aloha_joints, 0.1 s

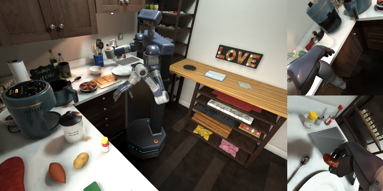R joints 3 78 87 95 -103 -62 31, 245 -593 146, -12 3 -99, -57 -82 4, 30, tips 15 22 124, 24 66 126, 6 66 125, -10 42 56, -22 42 51. L joints 97 47 -46 121 65 -106 -6, 332 413 210, 0 0 -100, -100 0 0, 96, tips 15 12 123, 21 -106 124, 4 -106 125, -13 -107 122, -28 -104 102. Torso joints 680. Base. Camera 439 1274 818, -23 -79 -56, -97 25 5
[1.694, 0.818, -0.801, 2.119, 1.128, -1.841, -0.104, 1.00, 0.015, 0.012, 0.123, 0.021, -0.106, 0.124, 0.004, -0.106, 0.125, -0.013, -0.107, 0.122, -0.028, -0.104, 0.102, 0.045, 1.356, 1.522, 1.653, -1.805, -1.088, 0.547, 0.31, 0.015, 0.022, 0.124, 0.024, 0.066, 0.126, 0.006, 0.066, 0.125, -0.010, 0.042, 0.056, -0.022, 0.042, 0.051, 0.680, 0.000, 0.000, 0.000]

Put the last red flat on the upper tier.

[1.694, 0.818, -0.801, 2.119, 1.128, -1.841, -0.105, 1.00, 0.015, 0.012, 0.123, 0.021, -0.106, 0.124, 0.004, -0.106, 0.125, -0.013, -0.107, 0.122, -0.028, -0.104, 0.102, -0.147, 1.356, 1.543, 1.744, -1.772, -1.069, 0.489, 0.16, 0.016, 0.031, 0.122, 0.024, 0.062, 0.124, 0.006, 0.063, 0.124, -0.010, 0.042, 0.056, -0.021, 0.041, 0.051, 0.680, 0.000, 0.000, 0.000]
